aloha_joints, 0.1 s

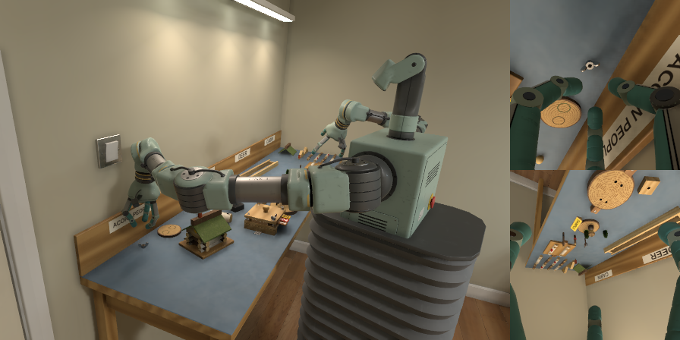R joints 106 82 -89 129 102 -114 63, 448 -469 250, 52 -33 -79, 84 38 40, 140, tips 0 -78 147, 67 39 147, -68 39 147. L joints 80 34 -69 53 105 -110 -58, 663 358 95, 12 5 -99, 33 94 9, 33, tips 0 25 147, 21 -12 147, -21 -12 146. Torso joints 390. Base. Camera -182 876 597, 58 -75 -31, -78 -62 5
[1.391, 0.596, -1.205, 0.924, 1.832, -1.919, -1.014, 0.23, 0.000, 0.025, 0.147, 0.021, -0.012, 0.147, -0.021, -0.012, 0.146, 1.842, 1.432, -1.548, 2.255, 1.786, -1.989, 1.101, 0.99, 0.000, -0.078, 0.147, 0.067, 0.039, 0.147, -0.068, 0.039, 0.147, 0.390, 0.000, 0.000, 0.000]

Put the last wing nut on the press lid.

[1.391, 0.505, -1.206, 0.696, 1.853, -1.925, -0.976, 0.23, 0.000, 0.025, 0.147, 0.021, -0.012, 0.147, -0.022, -0.012, 0.147, 1.842, 1.432, -1.548, 2.255, 1.786, -1.988, 1.100, 0.99, 0.000, -0.078, 0.147, 0.067, 0.039, 0.147, -0.068, 0.038, 0.147, 0.390, 0.000, 0.000, 0.000]
